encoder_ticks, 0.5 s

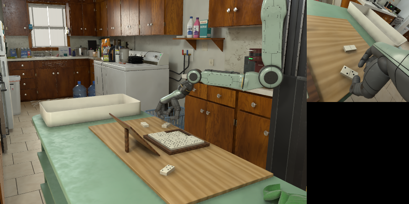R joints 32 -11 105 3 -57 10, 464 -197 41, 9 12 -99, 77 -64 -1, 16, tips 22 31 129, 23 81 131, 8 52 89, -13 48 79. Torso joints 823. Camera 816 1125 446, -20 -95 -22, -98 21 0
2413,1926,3239,2081,1401,2157,16,22,31,129,23,81,131,8,52,89,-13,48,79,823

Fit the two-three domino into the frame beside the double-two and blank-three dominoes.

2377,1929,3196,2054,1443,2200,16,22,32,129,23,81,131,8,52,88,-13,48,79,823
